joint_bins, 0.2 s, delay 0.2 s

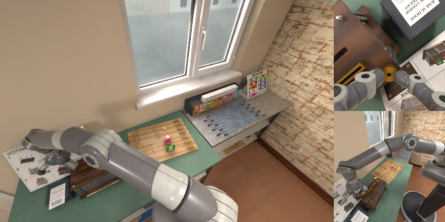R joints -55 69 14 45 -37 79 -23, 429 655 191, 0 1 -100, 41 91 1, 13, tips 0 -19 176, 30 125 157, 0 17 178, -30 122 159. Torso joints 871. Base. Camera 21 144 964, 71 -11 -70, -15 -99 0

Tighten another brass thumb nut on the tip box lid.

130 127 134 129 122 129 89 20 128 128 128 128 128 128 128 127 129 128 128 128 128 128 128 128
